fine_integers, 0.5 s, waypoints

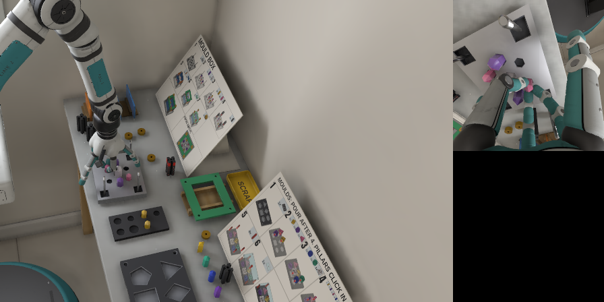R 440 143 44, 0 0 -100, -17 99 0, 10, tips 0 -13 146, 95 -31 143, 8 11 146, -7 10 146, -90 -29 145. Base. Camera 204 -952 1335, 36 60 -72, 92 -36 15
44036,14265,4363,2648,-31276,9,993,0,-1313,14577,9478,-3120,14290,799,1090,14607,-709,998,14602,-8962,-2940,14456,0,0,0

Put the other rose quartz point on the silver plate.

44028,14343,3964,2869,-31276,-13,0,0,-203,13960,9446,-3052,14332,143,197,14007,-118,203,14057,-8923,-2940,14473,-23,-22,-1
